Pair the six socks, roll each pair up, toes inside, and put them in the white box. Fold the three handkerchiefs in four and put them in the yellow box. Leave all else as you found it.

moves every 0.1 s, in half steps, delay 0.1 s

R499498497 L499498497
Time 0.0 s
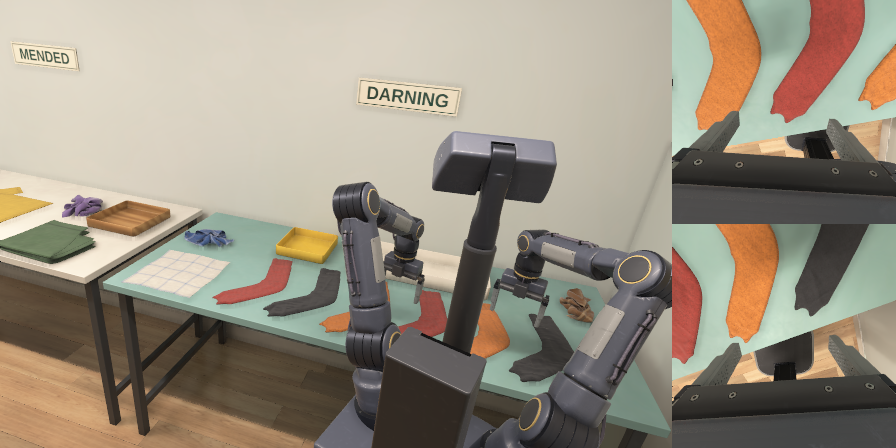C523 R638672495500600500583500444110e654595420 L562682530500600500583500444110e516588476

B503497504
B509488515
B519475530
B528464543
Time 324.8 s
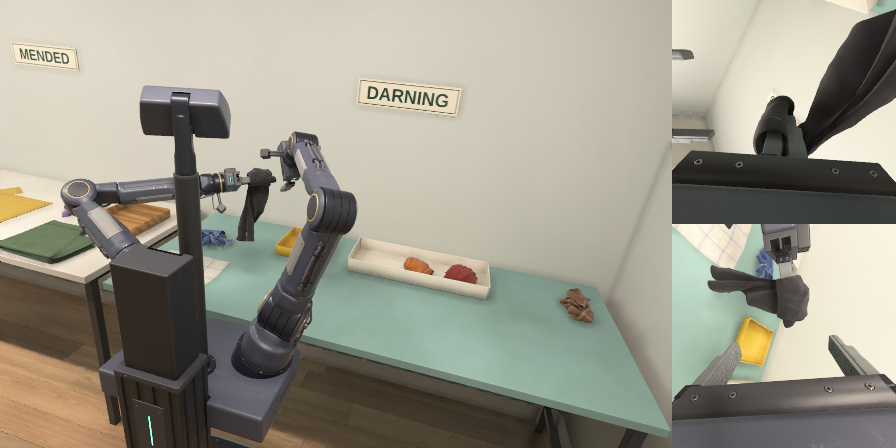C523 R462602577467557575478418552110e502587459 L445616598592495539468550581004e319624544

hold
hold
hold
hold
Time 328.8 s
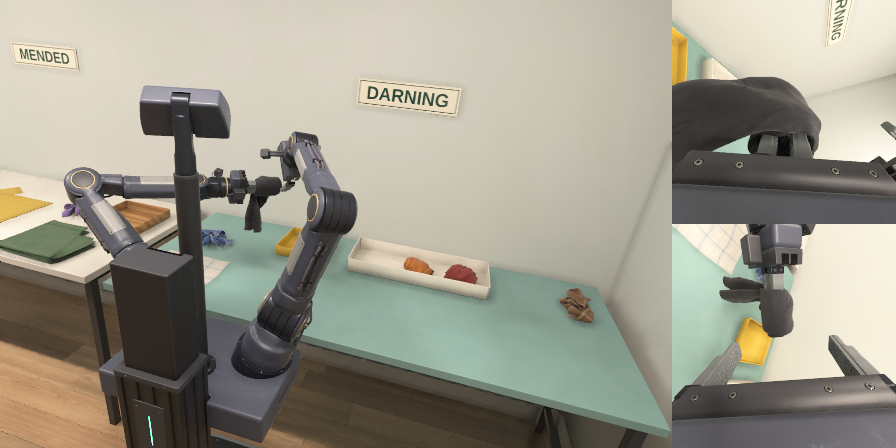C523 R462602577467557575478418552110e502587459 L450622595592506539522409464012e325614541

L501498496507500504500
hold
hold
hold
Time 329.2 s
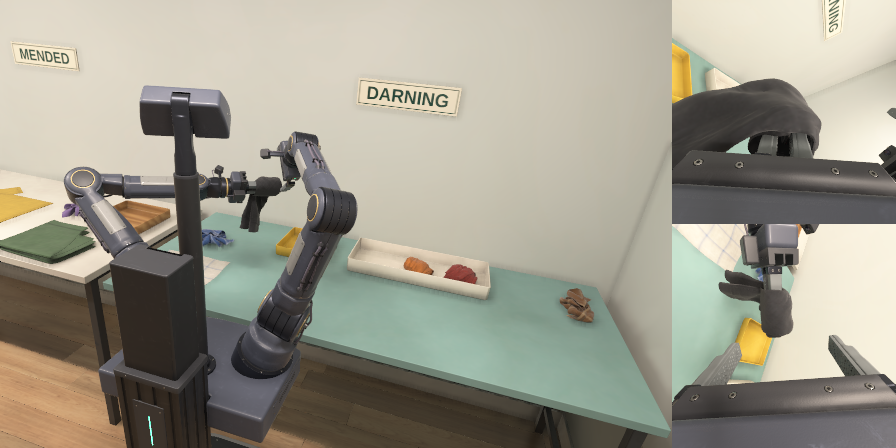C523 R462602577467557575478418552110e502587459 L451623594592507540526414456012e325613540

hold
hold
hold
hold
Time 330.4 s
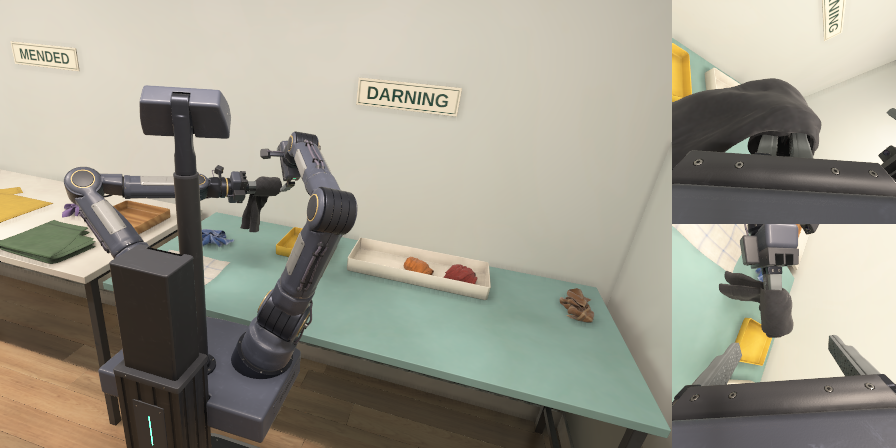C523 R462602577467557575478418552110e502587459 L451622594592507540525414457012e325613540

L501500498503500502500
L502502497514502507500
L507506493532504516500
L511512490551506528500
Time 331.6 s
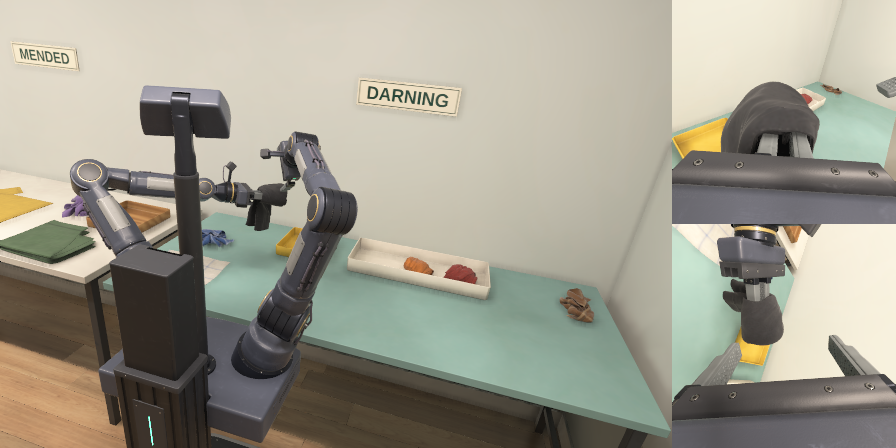C523 R462602577467557575478418552110e502587459 L455629591591517539540497408012e331606538

hold
L499498497
hold
hold
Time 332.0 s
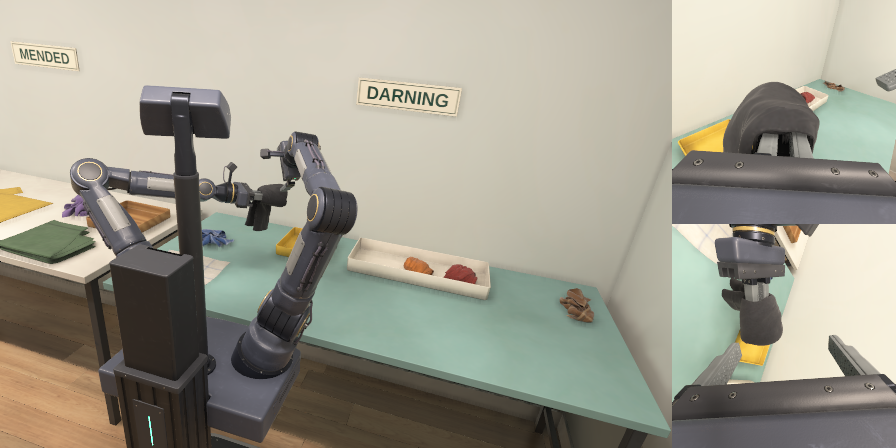C523 R462602577467557575478418552110e502587459 L455629591590517539540500408012e332605537

hold
hold
hold
hold
L499498497521504509500
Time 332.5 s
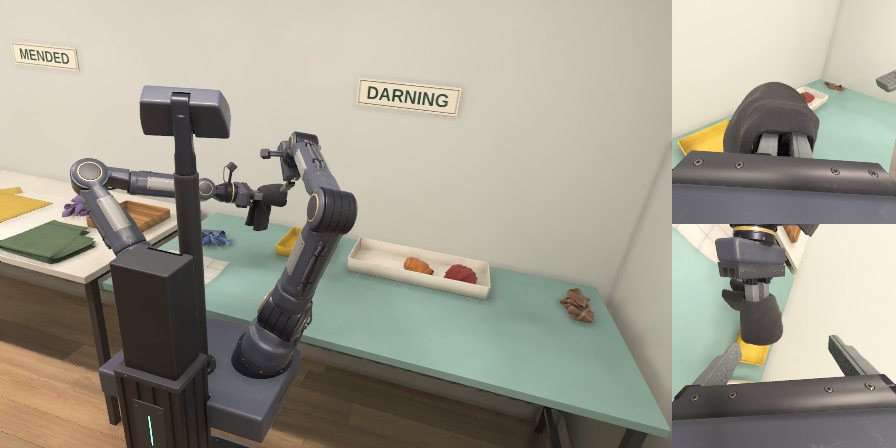C523 R462602577467557575478418552110e502587459 L455629591590517539540500408012e332605537

L499498497541508517500
L501498498551510521500
L501498498552510522500
L499500497551510521500
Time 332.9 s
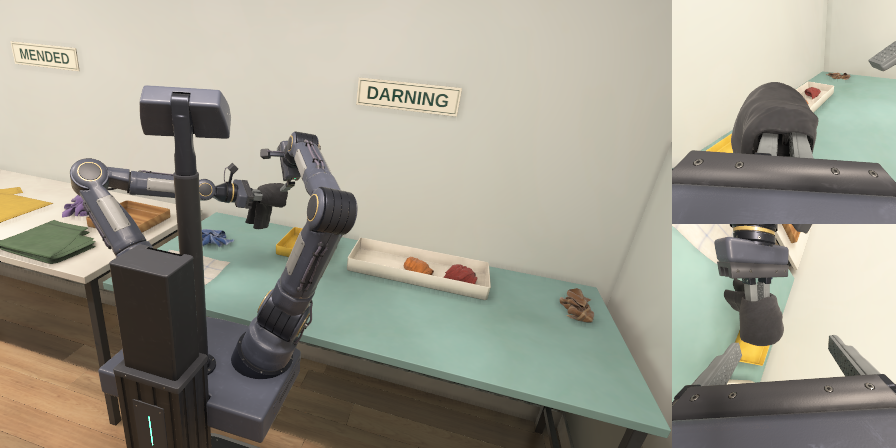C523 R462602577467557575478418552110e502587459 L455629591590517539535525409012e332605537

L499500497550510523500
L499498497550510523500
L499498497551510521500
L499498497551510521500
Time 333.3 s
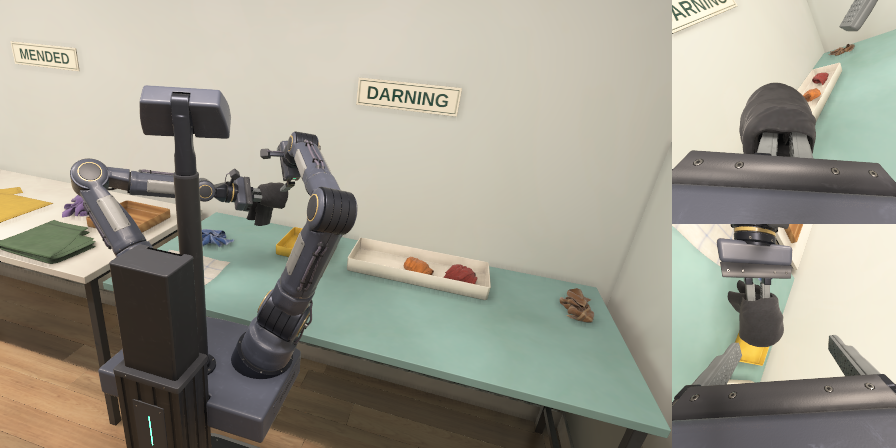C523 R462602577467557575478418552110e502587459 L455629591590518539521560423012e331606538

L499498497549508520500
L501498498551508521500
L501500496551510521500
L499498497551510521500
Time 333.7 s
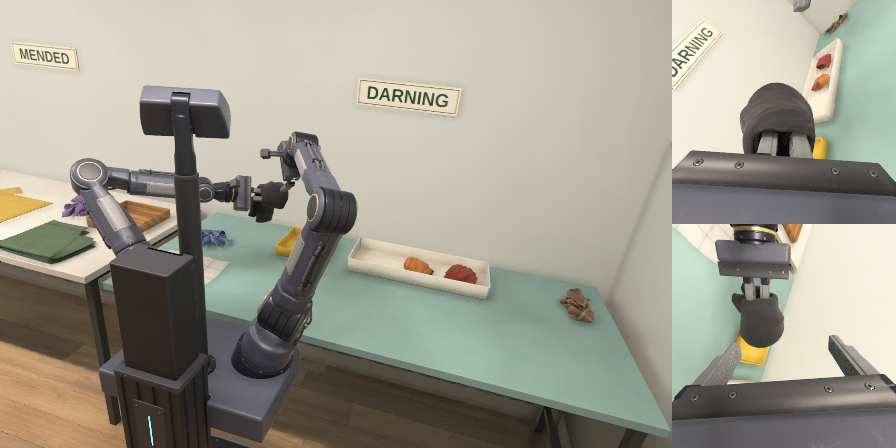C523 R462602577467557575478418552110e502586459 L455629591590517539505586449012e332605537

L499498497549510520500
L501498498551510521500
L501498498551510521500
L499498497551508521500
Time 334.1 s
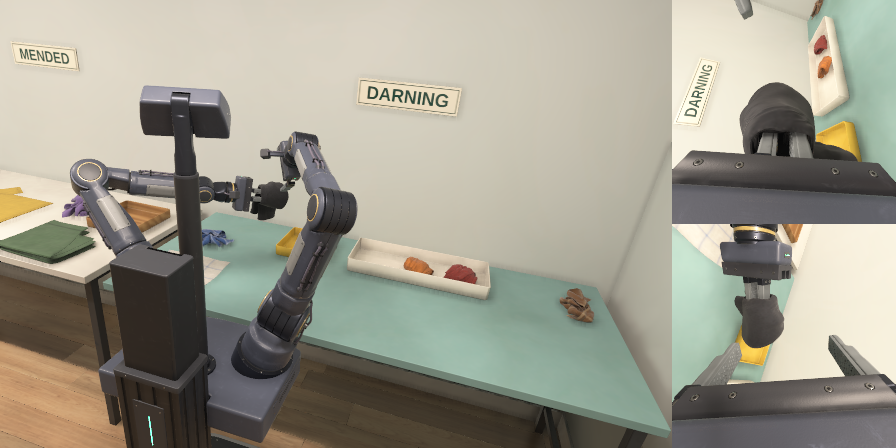C523 R462602577467557575478418552110e502587459 L455629591591517539488598484012e331606538

L499498497551508521500
L499500497551510521500
L499498497551510521500
L499498497551510521500
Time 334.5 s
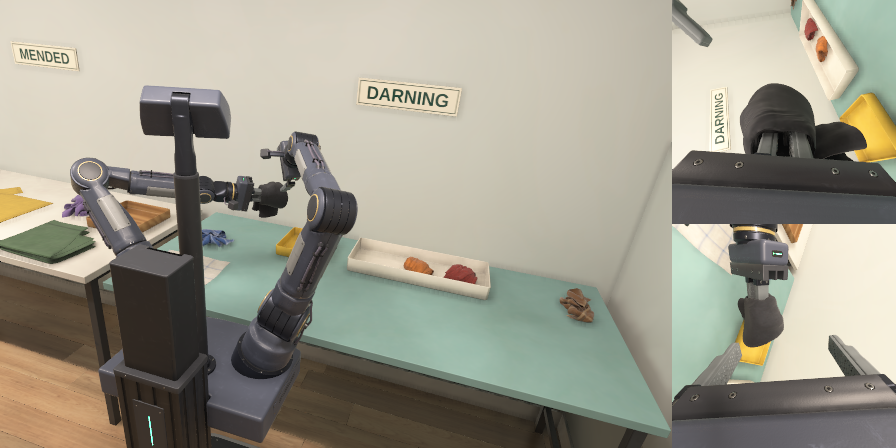C523 R462602577467557575478418552110e502586459 L455629591590517539473594521012e332605537

L501498496551510521500
L501498498551510521500
L500498500551508521500
L499500497551508521500e500496500
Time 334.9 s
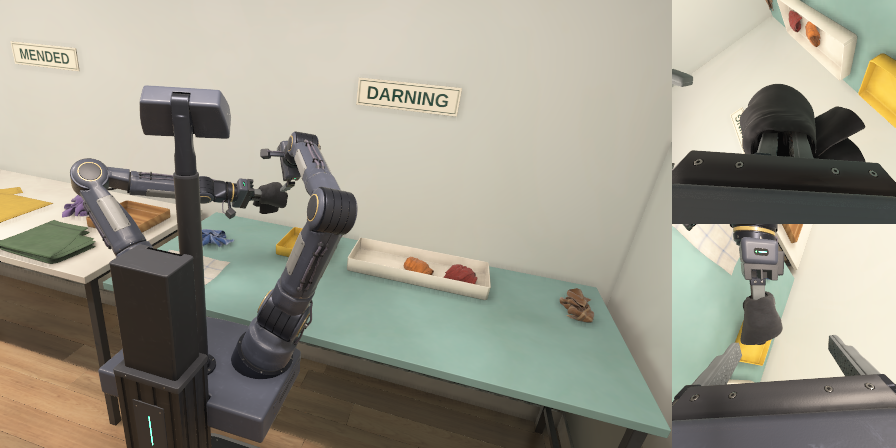C523 R462602577467557575478418552110e502587459 L455629591591517539463575555012e332605537

L501500496551510521500
L499498497549510520500
L498498499551510521500e500500500
L499498497551510521500
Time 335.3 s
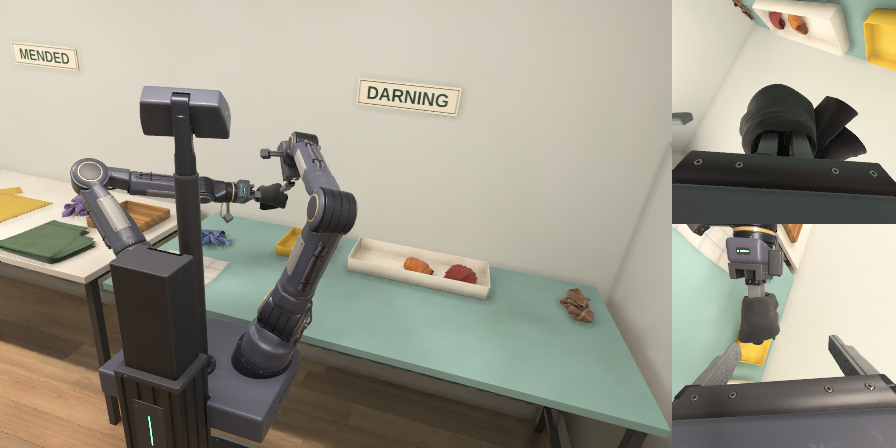C523 R462602577467557575478418552110e502587459 L455629591591517539458544579012e332605537

L499498497549508520500e502496497
L501498498551508521500e520472473
L499498497551510521500e526462464
L501498496551510524500e511482483
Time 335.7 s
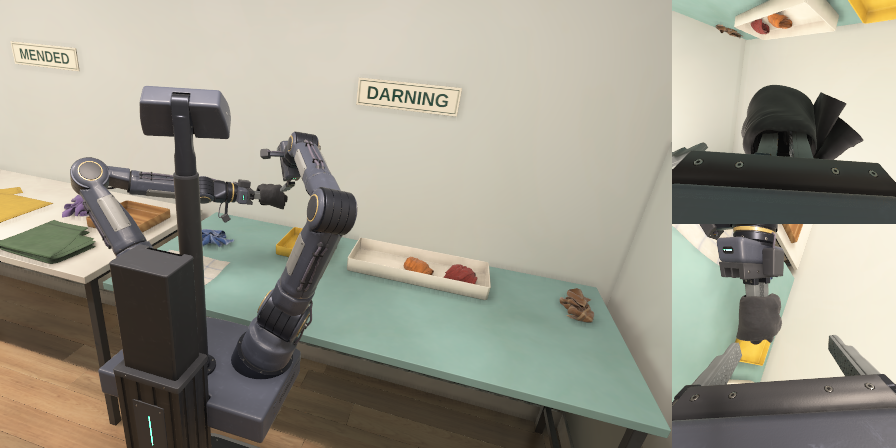C523 R462603577467557575478418552110e502587459 L455629591590517539459506591012e333603535

L499500497550510523500e484522521
L499500497551510521500
L498498499552510520500
L499498497551510521500
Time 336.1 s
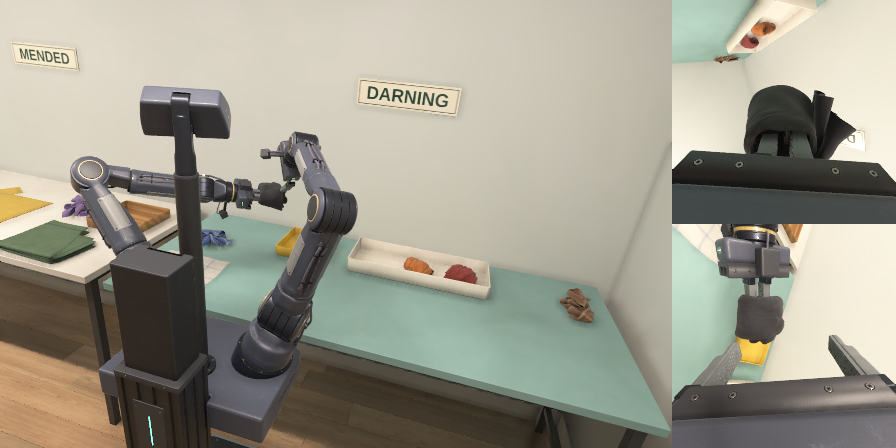C523 R462603577467557575478418552110e502587459 L455629591590518539468467589012e332604536

L501498498551510521500
L501498498551508521500
L499498497551508521500
L499498497549510520500
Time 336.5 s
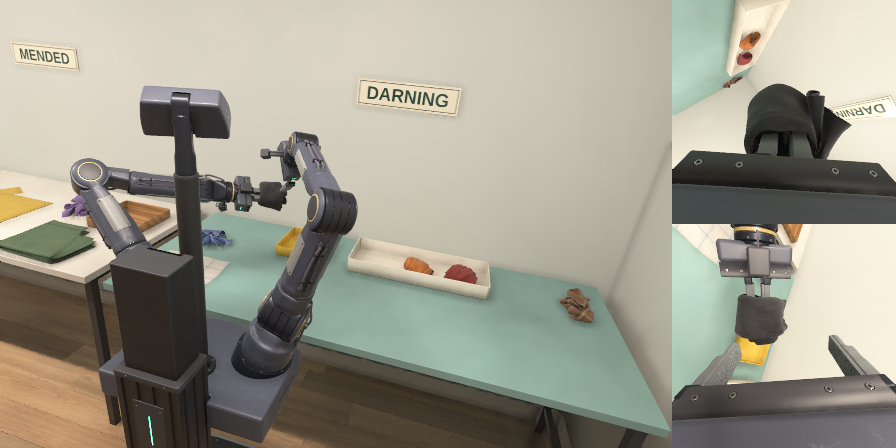C523 R462602577467557575478418552110e502587459 L455629591590517539482432572012e331606538

L501498496551510521500
L499500497551510521500
L499500497548510522500
L501498498548510522500
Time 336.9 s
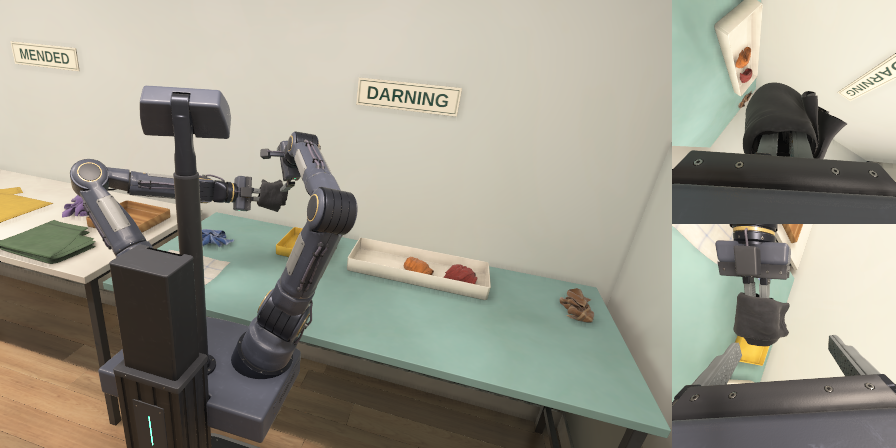C523 R462602577467557575478418552110e502587459 L455629591591517539498410543012e331606538

L501498498551508521500
L499498497551508521500
L499498497551510521500
L499498497551510521500
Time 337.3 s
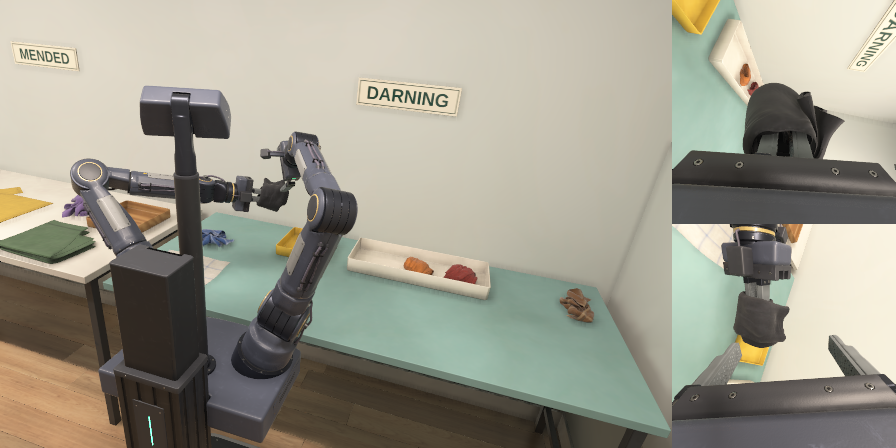C523 R462603577467557575478418552110e502587459 L455629591590517539515402508012e332605537

L499500497546508521500
L499500497530506512500
hold
hold
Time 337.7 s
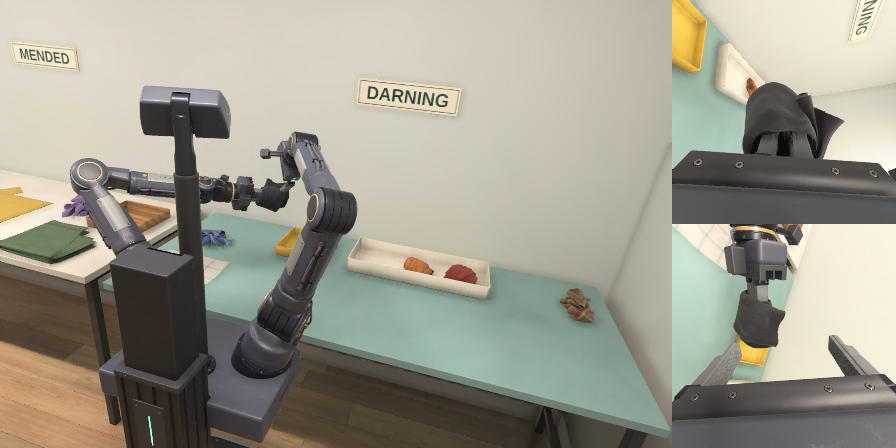C523 R462602577467557575478418552110e502587459 L455629591590517539528407477012e332605537

hold
hold
hold
hold
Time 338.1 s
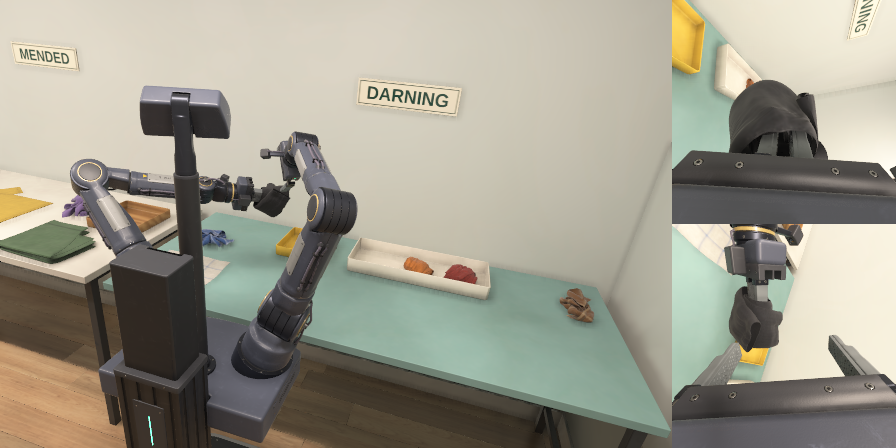C523 R462602577467557575478418552110e502587459 L455629591591517539528407476012e331606538

hold
hold
hold
hold
